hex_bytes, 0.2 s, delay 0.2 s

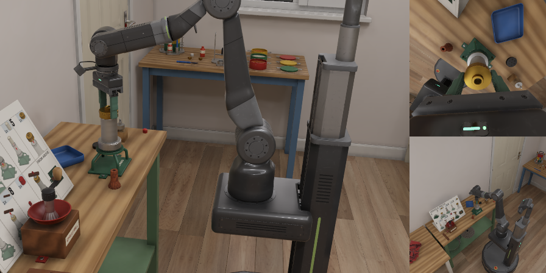R -277 544 1449, 0 100 0, -61 0 79, 59. Base. Camera 737, 2 39 92, 100 -5 0

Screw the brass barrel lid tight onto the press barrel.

8008027F781380286354B800800800
